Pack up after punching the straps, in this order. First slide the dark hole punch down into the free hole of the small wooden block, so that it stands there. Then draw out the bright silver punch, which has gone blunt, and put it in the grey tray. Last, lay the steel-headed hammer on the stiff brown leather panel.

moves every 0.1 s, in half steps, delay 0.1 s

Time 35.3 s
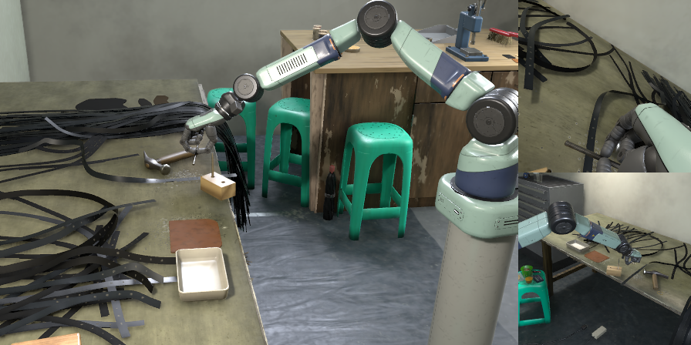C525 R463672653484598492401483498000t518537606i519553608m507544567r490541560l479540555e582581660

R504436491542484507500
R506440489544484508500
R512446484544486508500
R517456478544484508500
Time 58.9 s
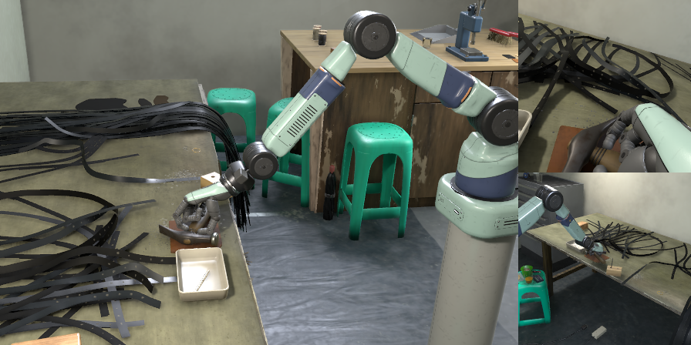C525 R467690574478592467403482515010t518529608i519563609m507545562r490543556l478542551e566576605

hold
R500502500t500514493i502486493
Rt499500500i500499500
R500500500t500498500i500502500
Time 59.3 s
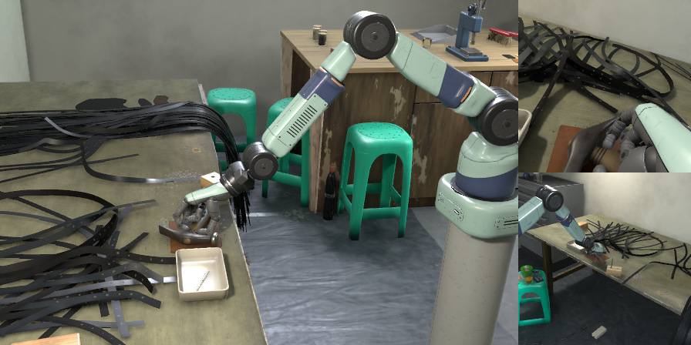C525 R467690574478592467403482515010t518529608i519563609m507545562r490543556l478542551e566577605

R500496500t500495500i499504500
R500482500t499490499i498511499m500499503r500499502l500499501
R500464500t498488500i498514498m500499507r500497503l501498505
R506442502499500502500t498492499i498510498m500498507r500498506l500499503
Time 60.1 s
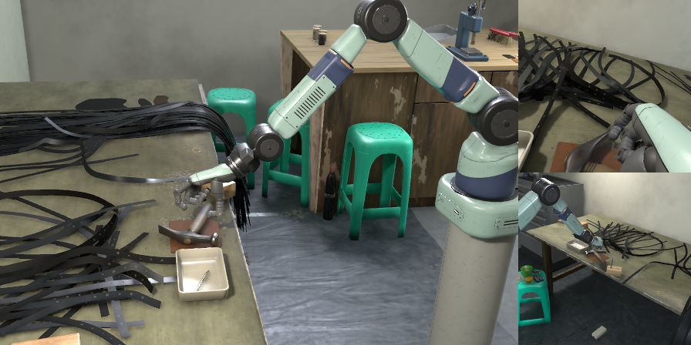C525 R471676575476590464403481516030t516516607i516578607m507543573r490540562l479539558e571568607

R562410511480500513500m500500501r500500502l500500502
R553426510483500510500r500500502
R540442507487498508500r500500502
R522466504492498504500r500500502
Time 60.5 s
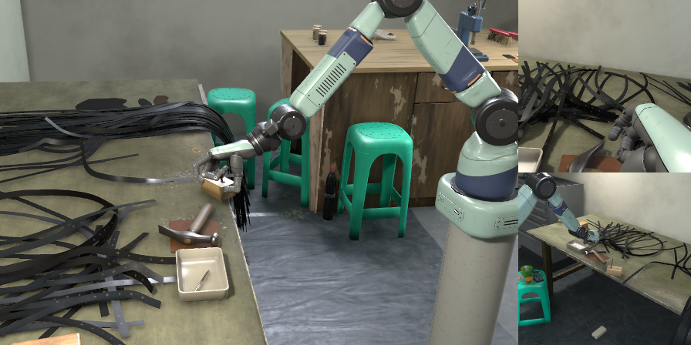C525 R480661577469584454405476519030t516516607i516577607m506543574r490540565l479539560e582557619

hold
R503496500
hold
hold
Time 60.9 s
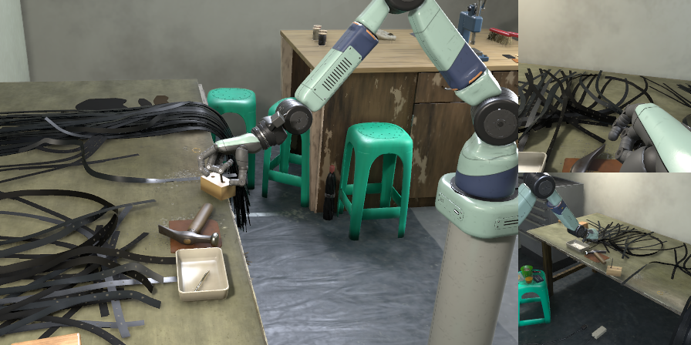C525 R482658577469582452405475519030t516516607i516577607m506543574r490540566l479539560e585554622

hold
hold
hold
hold
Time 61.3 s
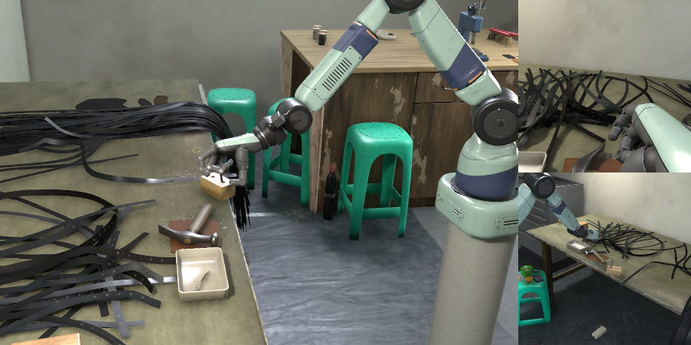C525 R482658577469582452405475519030t516516607i516577607m506543574r490540566l479539560e585554623

hold
hold
hold
hold
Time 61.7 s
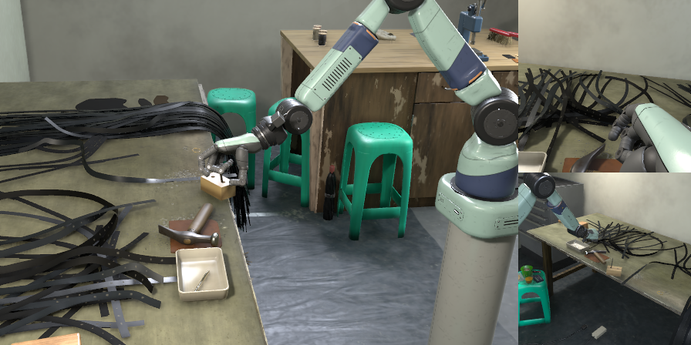C525 R482658577469582452405475519030t516516607i516577607m506543574r490540566l479539560e585554623

done
